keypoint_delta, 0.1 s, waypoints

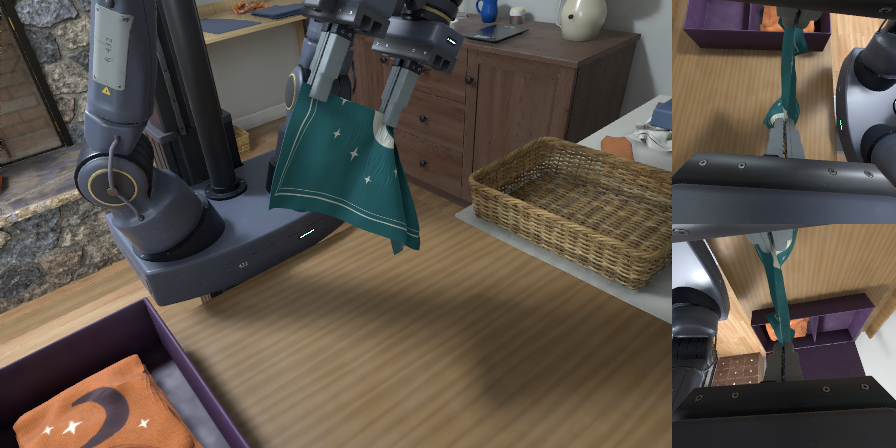R -40 186 567, -43 84 -32, 56 -3 -83, 2. L 45 250 622, -43 84 -32, -57 3 82, 2. Base. Camera 558, -6 55 83, 100 10 0

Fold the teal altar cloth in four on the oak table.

R500496501499495486495495495 L494498503494494494501494488
